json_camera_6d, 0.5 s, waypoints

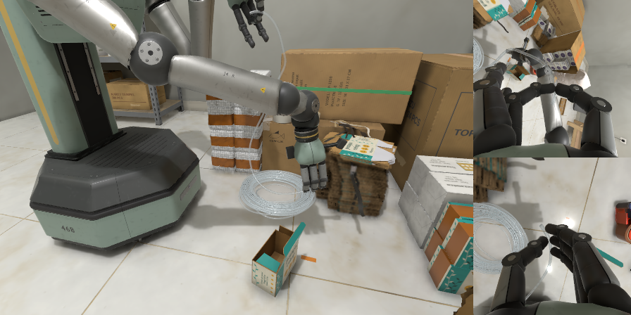R 217 80 674, 23 89 39, -2 41 -91, 1, tips 0 -16 145, 23 -1 146, 0 3 148, -23 2 146. L 62 -361 594, 52 80 -32, 2 -38 -92, 0, tips 0 13 130, 23 -78 145, 0 -2 132, -23 -78 145. Camera 603, -3 -89 -46
{"right": {"position": [0.217, 0.080, 0.674], "rotation": [0.973, -0.201, -0.109, -0.018, 0.407, -0.913], "gripper": 0.001, "thumb": [0.000, -0.016, 0.145], "index": [0.023, -0.001, 0.146], "middle": [0.000, 0.003, 0.148], "ring": [-0.023, 0.002, 0.146]}, "left": {"position": [0.062, -0.361, 0.594], "rotation": [0.855, -0.471, 0.216, 0.024, -0.382, -0.924], "gripper": 0.000, "thumb": [0.000, 0.013, 0.130], "index": [0.023, -0.078, 0.145], "middle": [0.000, -0.002, 0.132], "ring": [-0.023, -0.078, 0.145]}}

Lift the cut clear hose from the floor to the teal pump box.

{"right": {"position": [0.216, 0.068, 0.668], "rotation": [0.973, -0.202, -0.109, -0.018, 0.408, -0.913], "gripper": 0.000, "thumb": [0.000, -0.011, 0.144], "index": [0.023, -0.001, 0.146], "middle": [0.000, -0.001, 0.146], "ring": [-0.023, 0.002, 0.146]}, "left": {"position": [0.061, -0.374, 0.587], "rotation": [0.856, -0.471, 0.216, 0.023, -0.382, -0.924], "gripper": 0.000, "thumb": [0.000, 0.006, 0.126], "index": [0.023, -0.078, 0.145], "middle": [0.000, 0.010, 0.124], "ring": [-0.023, -0.079, 0.144]}}
